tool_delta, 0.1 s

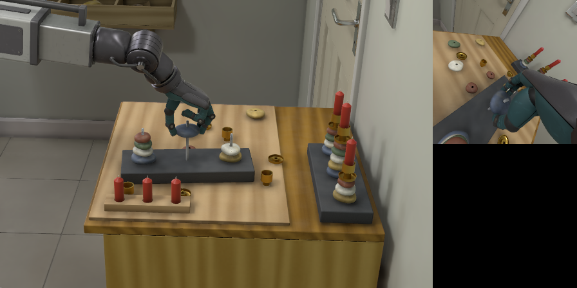R -44 744 1436, -5 100 2, 93 4 38, 49, tips 15 14 122, 24 79 123, 6 77 123, -8 29 64, -17 31 56. Base. Camera 1667, 1 48 88, 100 -3 0

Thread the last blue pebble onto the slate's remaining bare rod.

R500501527500500500485t501516497i499492499m500491498r500500498l501499501 B500500500
